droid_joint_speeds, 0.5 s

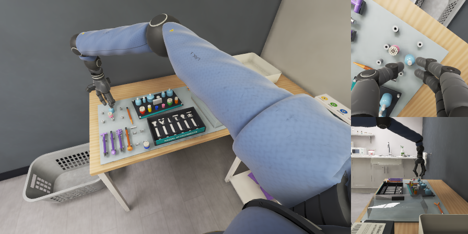R joints 92 1 -112 50 -74 15 117, 967 51 81, 0 0 -100, 91 42 0, 24, tips 0 -24 177, 15 22 178, -15 23 178. Torso joints 695. Camera 133 -33 751, 63 -26 -73, -38 -93 0

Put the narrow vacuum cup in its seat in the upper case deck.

[-0.09, -0.03, -0.04, -0.06, 0.08, -0.02, -0.01, 0.78, 0.000, -0.005, 0.000, 0.000, 0.005, 0.000, 0.000, 0.005, 0.000, 0.017]
